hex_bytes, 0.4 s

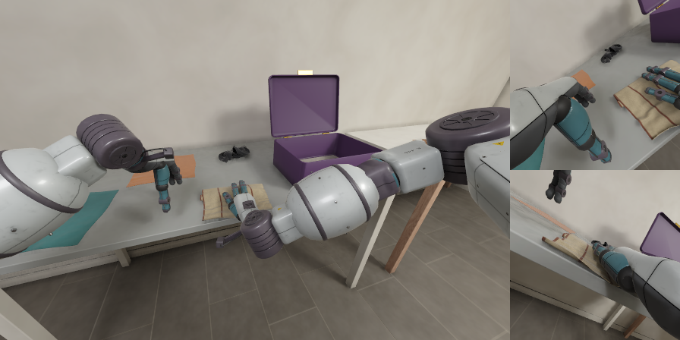R -49 464 513, -12 86 49, -17 -50 85, 35, tips 72 128 92, 38 177 119, 6 189 126. L -263 330 480, 6 99 8, 13 8 -99, 109, tips 21 7 153, 30 -122 155, 6 -123 155. Base. Head -16 28. Camera 1211, 0 47 88, 100 0 0

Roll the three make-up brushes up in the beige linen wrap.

7FF7FF817800800800B3B80080080080080080080080080080080080080080080014F800800800800800800800800800800800800800800
